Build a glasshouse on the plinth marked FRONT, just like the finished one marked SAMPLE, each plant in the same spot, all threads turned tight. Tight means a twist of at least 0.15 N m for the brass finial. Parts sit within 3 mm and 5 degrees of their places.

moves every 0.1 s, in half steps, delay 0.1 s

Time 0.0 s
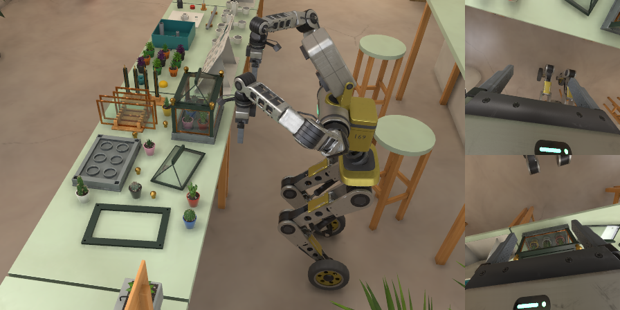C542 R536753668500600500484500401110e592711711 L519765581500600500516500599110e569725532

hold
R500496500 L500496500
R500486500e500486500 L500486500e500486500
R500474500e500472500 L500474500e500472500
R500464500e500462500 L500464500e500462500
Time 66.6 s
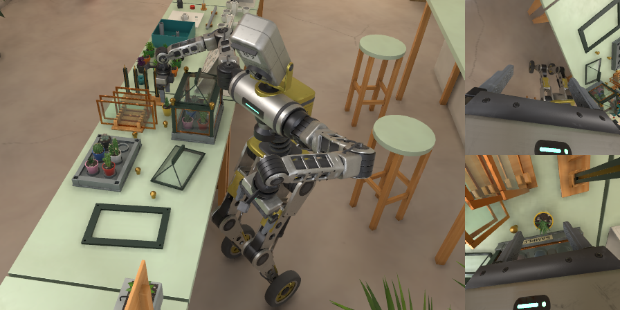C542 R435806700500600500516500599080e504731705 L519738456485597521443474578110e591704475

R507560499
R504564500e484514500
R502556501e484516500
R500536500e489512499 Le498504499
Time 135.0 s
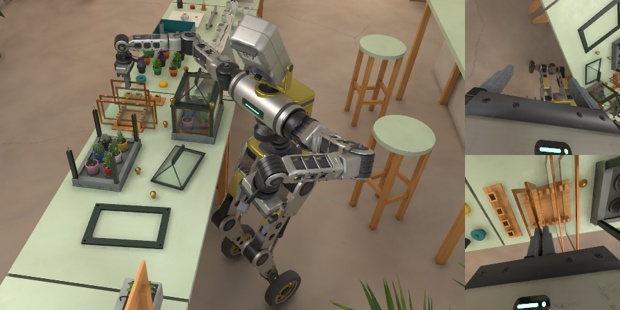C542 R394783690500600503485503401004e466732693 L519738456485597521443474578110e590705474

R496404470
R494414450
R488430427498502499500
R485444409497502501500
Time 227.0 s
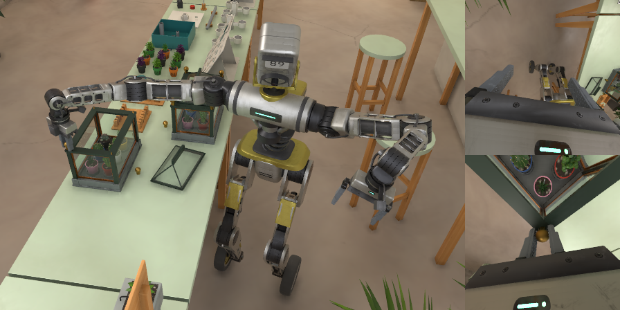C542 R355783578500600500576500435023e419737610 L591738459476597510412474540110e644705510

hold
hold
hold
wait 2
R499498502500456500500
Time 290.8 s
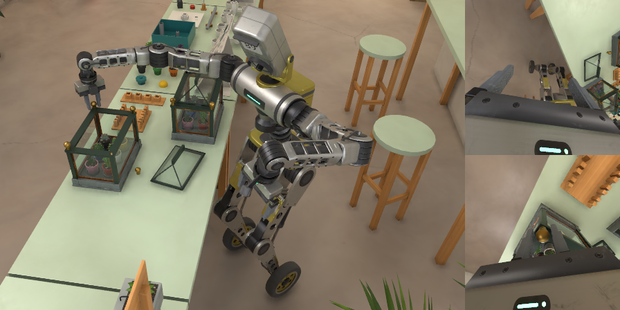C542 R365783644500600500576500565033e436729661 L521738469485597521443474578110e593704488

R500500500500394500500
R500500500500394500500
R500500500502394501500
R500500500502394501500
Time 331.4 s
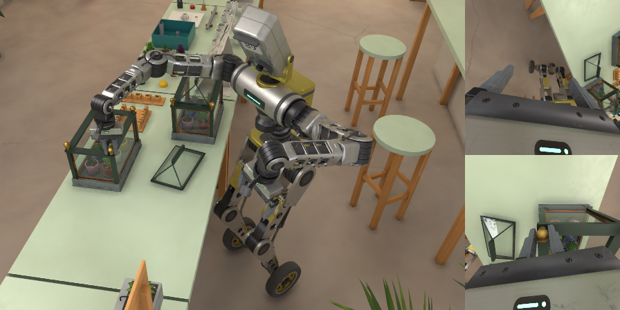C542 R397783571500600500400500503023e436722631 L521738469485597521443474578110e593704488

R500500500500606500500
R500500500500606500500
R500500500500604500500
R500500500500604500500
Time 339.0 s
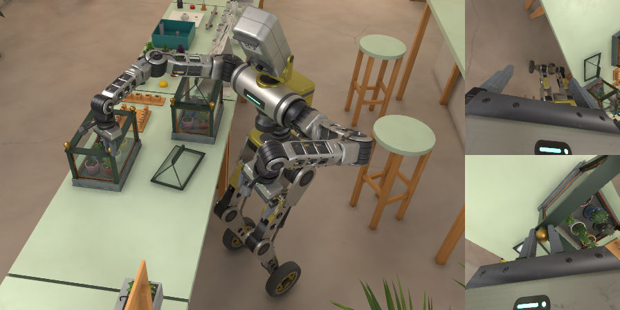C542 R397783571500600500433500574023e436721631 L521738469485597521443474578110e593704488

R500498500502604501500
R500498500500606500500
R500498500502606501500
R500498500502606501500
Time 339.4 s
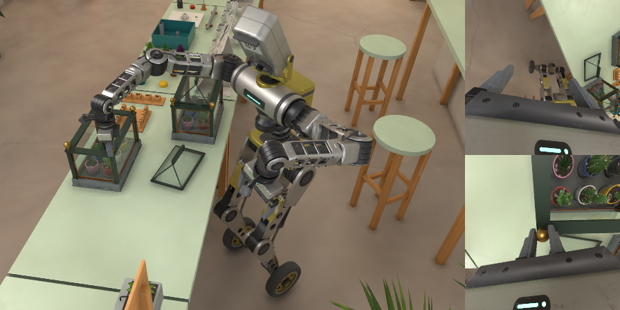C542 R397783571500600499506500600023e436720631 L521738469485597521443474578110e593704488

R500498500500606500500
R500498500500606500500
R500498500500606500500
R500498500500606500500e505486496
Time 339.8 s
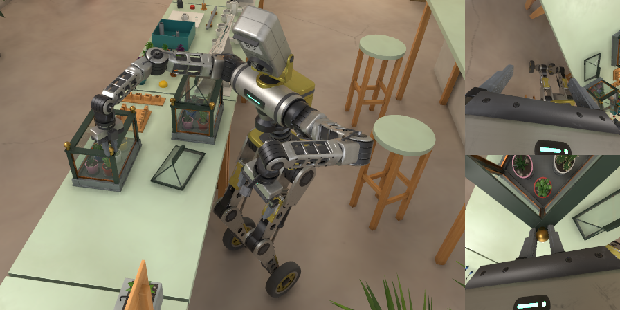C542 R397783571500600500576500565023e437719630 L521738469485597521443474578110e593704488

R500498500500604500500
R500498500500598500500
R500498500500562500500
R500498500500522500510
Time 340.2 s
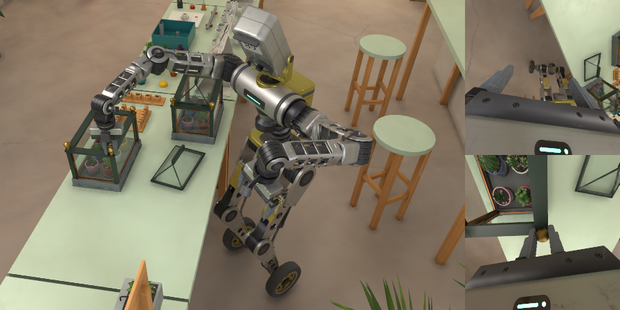C542 R397783571500600500600500493023e437716630 L521738469485597521443474578110e593704488

hold
hold
hold
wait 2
R500502500500456500500
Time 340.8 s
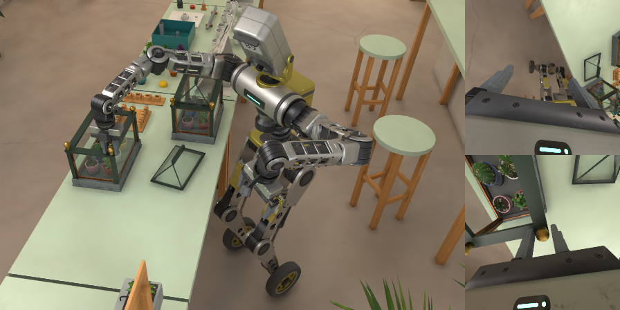C542 R396783571500600500599500484033e437716629 L521738469485597521443474578110e593704488

R500500500500410500500
R500500500500396500500
R500500500500396500500
R499500502500394500500
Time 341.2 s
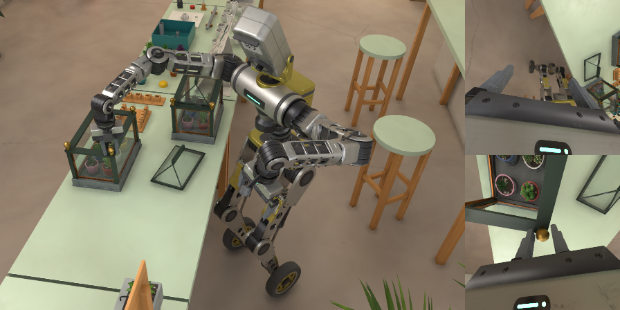C542 R397783571500600500593500536033e437717630 L521738469485597521443474578110e593704488

R499500502500394500500
R500500500500394500500
R501500498500394500500
R500500500500396500500e500500500
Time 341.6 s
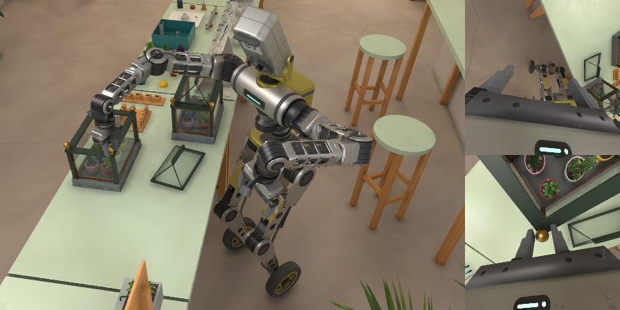C542 R397783571500600500539500592033e436719631 L521738470485597521443474578110e593704488

R500500500500396500500
R500500500500394500500
R500502500500394500500
R500500500500394500500
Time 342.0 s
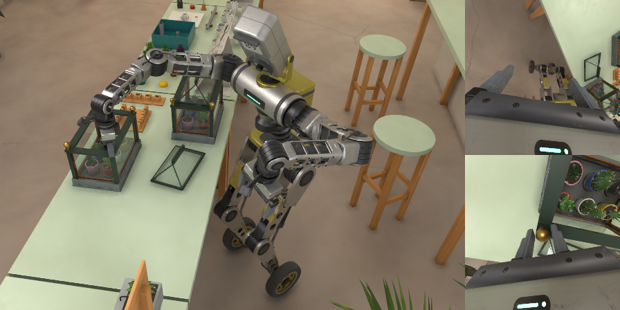C542 R397783571500600500462500592033e436720631 L521738469485597521443474578110e593704488

R500500500500394500500
R500500500500396500500
R500500500500396500500
R500500500500394500500
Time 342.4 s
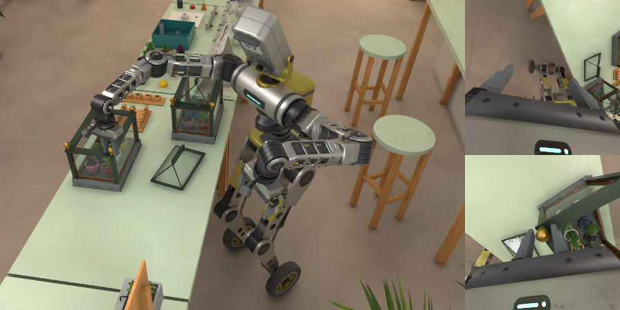C542 R397783571500600500407500537033e436722631 L521738469485597521443474578110e593704488

R500500500500394500500
R500500500500394500500
R500500500500394500500e500498500
R500500500500396500500
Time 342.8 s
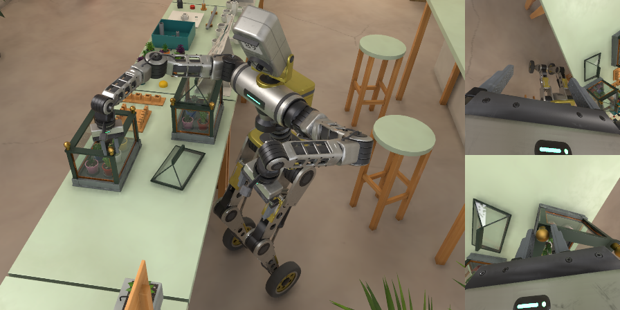C542 R397783571500600500409500459033e436723631 L521738469485597521443474578110e593704488

R500500500500396500500
R500500500500394500500
R500500500500394500500
R500500500500394500500
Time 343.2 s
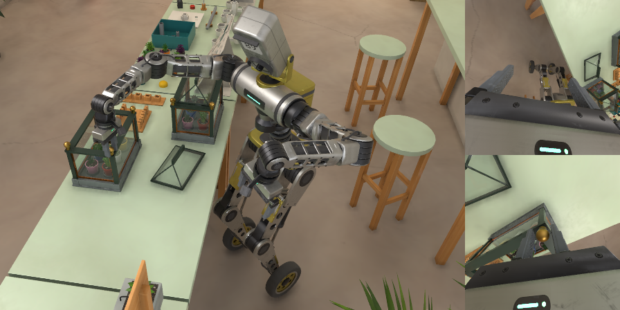C542 R397783571500600500465500406033e435724632 L521738469485597521443474578110e593704488

R500500500500394500500
R500500500502396501500
R500500500502402501500
R500500500501438498500
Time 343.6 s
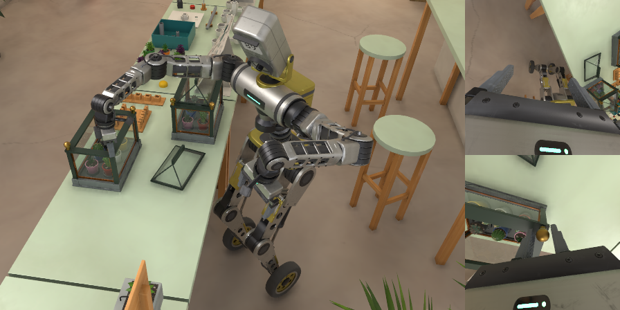C542 R396783571499600500543500410033e435725632 L521738469485597521443474578110e593704488

R500500500
R501500498500498500500
R501500498500500500482
hold
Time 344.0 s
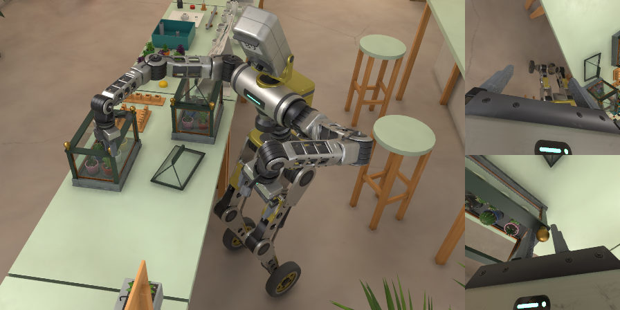C542 R397783571500600500566500425033e435725632 L521738469485597521443474578110e593704488

hold
hold
R500500500500500500491
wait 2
R500500500500544500500
R500500500500588500500e502492501
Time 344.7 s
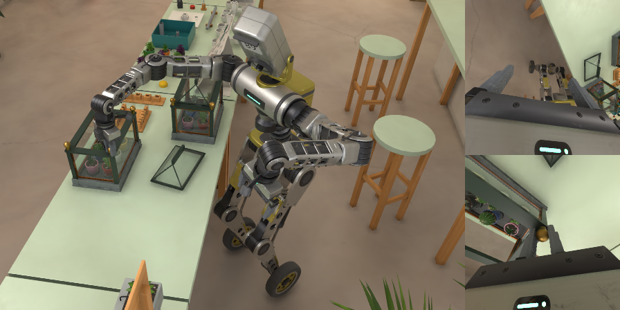C542 R397783571500600500563500422023e435725632 L521738469485597521443474578110e593704488

R500500500500604500500
R500500500500606500500
R500500500500606500500
R500500500500606500500
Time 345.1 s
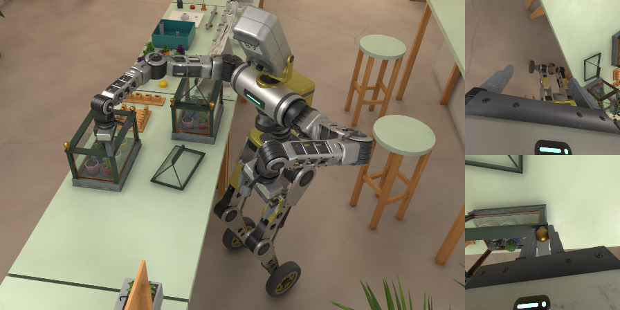C542 R397783571500600500489500401023e435724631 L521738469485597521443474578110e593704488

R500500500500606500500
R500500500500606500500e501490498
R499500502500606500500
R499500502500604500500
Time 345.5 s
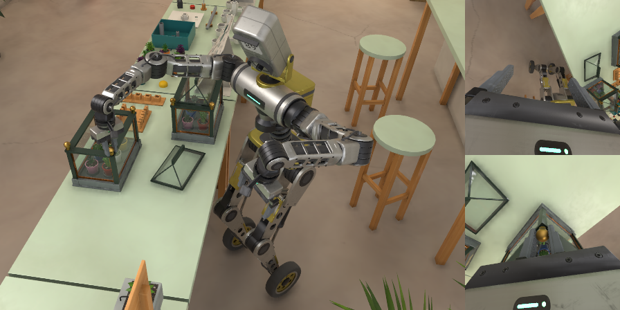C542 R397783571500600500421500438023e436723631 L521738469485597521443474578110e593704488

R500500500500604500500
R500500500500606500500
R500500500500606500500
R499500502500606500500
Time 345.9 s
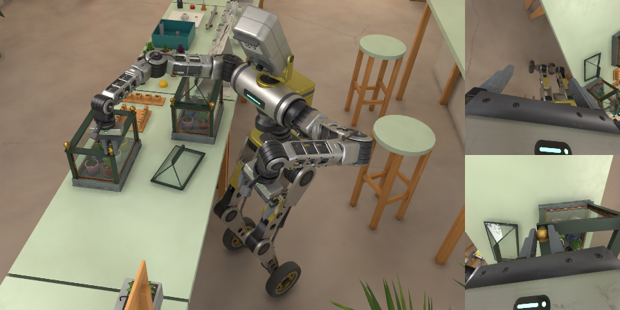C542 R397783571500600500401500513023e436722631 L521738469485597521443474578110e593704488

R499500502500606500500
R499500502500606500500e502488497
R500500500500606500500
R500500500500606500500
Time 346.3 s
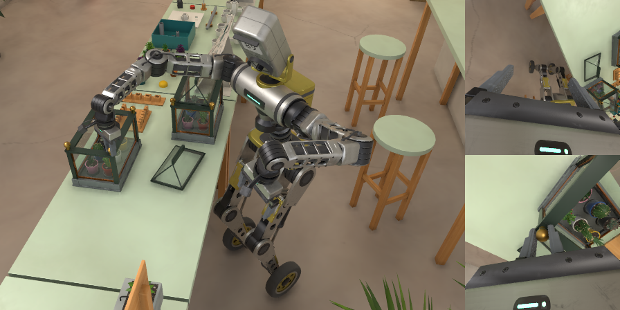C542 R397783571500600499440500580023e436721631 L521738469485597521443474578110e593704488

R500500500500606500500
R500500500500606500500
R500500500500604500500
R500500500500604500500
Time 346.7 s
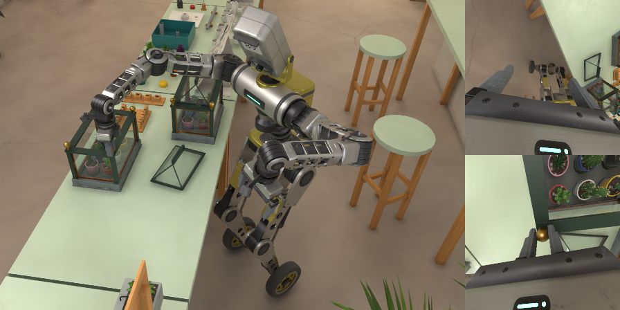C542 R397783571500600500516500599023e436720631 L521738469485597521443474578110e593704488

R500498500500606500500
R500498500500606500500
R500498500500606500500
R500498500500606500500e505486496
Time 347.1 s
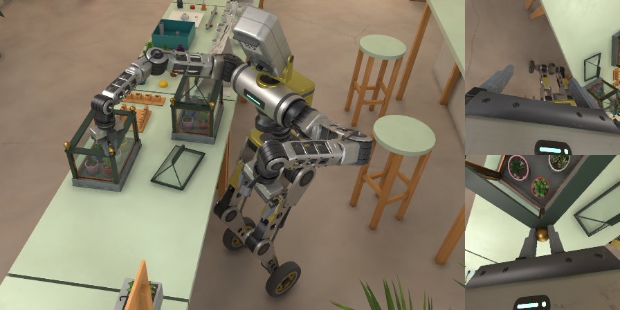C542 R397783571500600500582500558023e437719630 L521738469485597521443474578110e593704488

R500498500500606500500
R500498500500600500500
R501498503500562500500
R501498503500522500510
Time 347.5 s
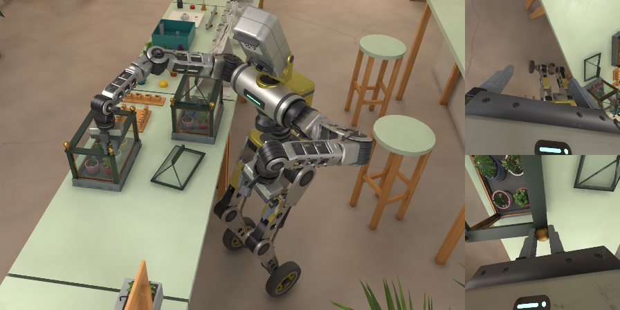C542 R396783571500600500599500488023e437717629 L521738469485597521443474578110e593704488

R500498500500506500500
R500500500
hold
hold
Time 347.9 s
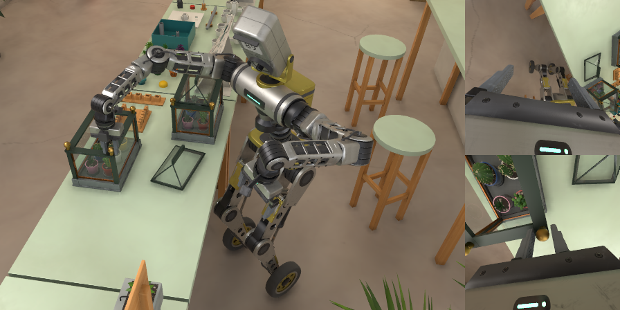C542 R396783571500600500599500484033e437716629 L521738469485597521443474578110e593704488

hold
R500500500500460500500
R500500500500420500500
R500500500500406500500
R500500500500404500500
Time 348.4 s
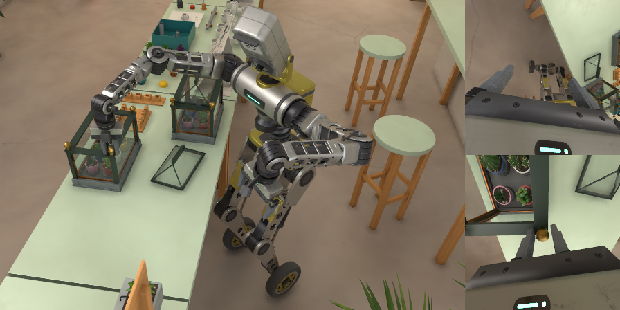C542 R396783571500600500599500513033e437717630 L521738469485597521443474578110e593704488

R500500500500404500500
R500500500500412500500
R500500500500444500500
hold
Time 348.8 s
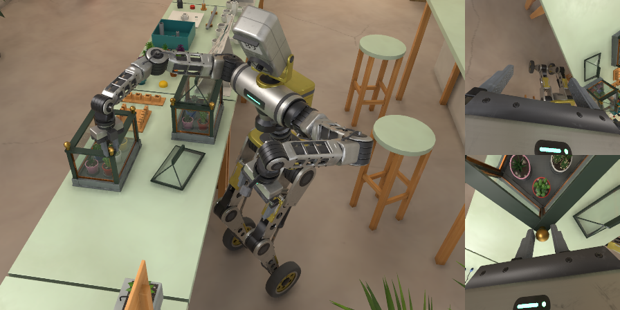C542 R397783571500600500567500574033e436719630 L521738469485597521443474578110e593704488

hold
R500500500500500500482
hold
hold
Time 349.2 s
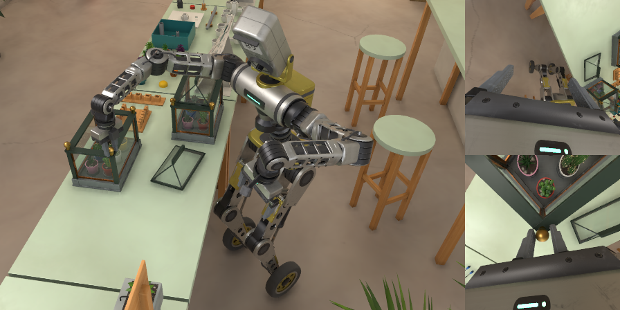C542 R396783571500600500560500580024e436719631 L521738469485597521443474578110e593704488

hold
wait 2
R500500500500546500500
R500500500500588500500
R500500500500592500500e503488495
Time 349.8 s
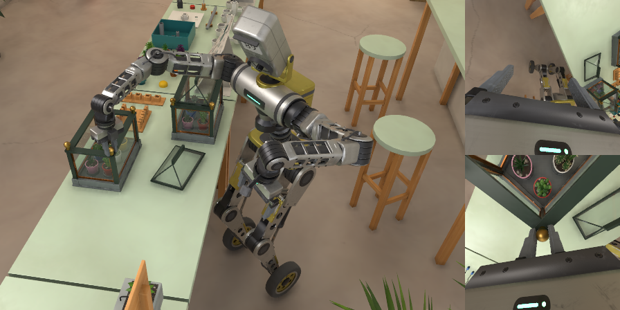C542 R397783571500600500576500565024e436719631 L521738469485597521443474578110e593704488

R500500500500580500500
R500500500500566500500
R500500500500554500500
R500500500500540500500
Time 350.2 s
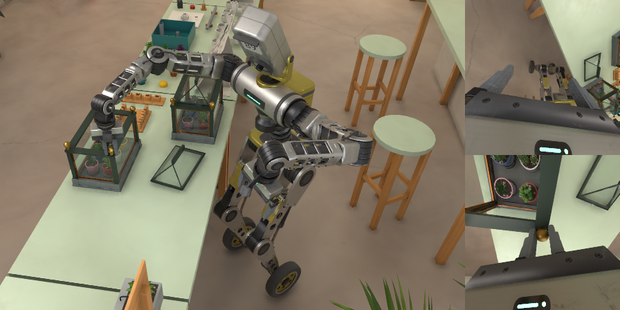C542 R397783571500600500599500515024e437717630 L521738469485597521443474578110e593704488

R500500500500526500500
R500500500500514500500
hold
hold
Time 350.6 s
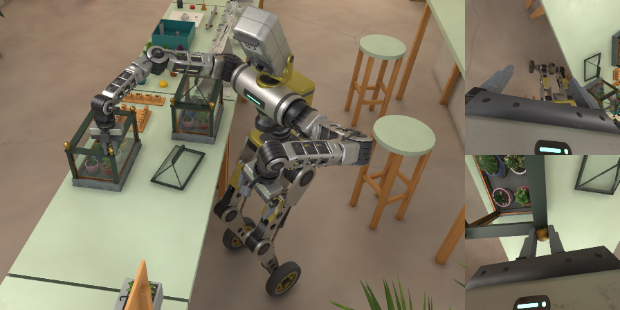C542 R397783571500600500600500498023e437717630 L521738469485597521443474578110e593704488

R501500503500502500510
hold
R499500502500500500500
hold
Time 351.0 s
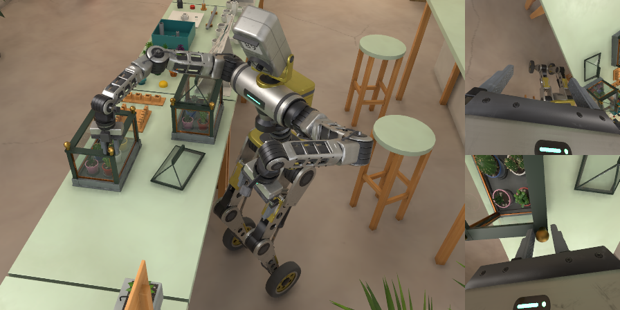C542 R397783571500600500600500498033e437717630 L521738470485597521443474578110e593704488

R501500498
hold
hold
hold
R500500500500462500500
